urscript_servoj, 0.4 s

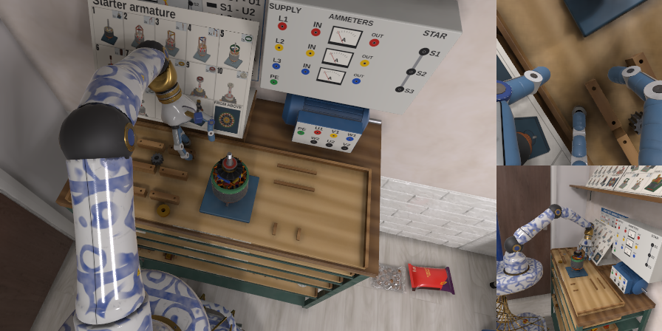R joints -19 49 -7 71 -13 78 -102, 562 60 51, -22 -36 -91, -53 82 -20, 76, tips 0 -46 147, 40 23 147, -39 22 147. Torso joints 506. Base. Camera 120 -158 797, 48 7 -87, 22 -97 4
servoj([-0.3309, 0.8571, -0.1158, 1.2415, -0.2208, 1.3627, -1.7785])
rq_move(119)
set_thumb([0.000, -0.046, 0.147])
set_index([0.040, 0.023, 0.147])
set_middle([-0.039, 0.022, 0.147])
set_torso([0.506])
set_base([0.000, 0.000, 0.0000])

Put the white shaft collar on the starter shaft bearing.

servoj([-0.3097, 0.8470, -0.1194, 1.2677, -0.2281, 1.3414, -1.7962])
rq_move(116)
set_middle([-0.041, 0.024, 0.147])
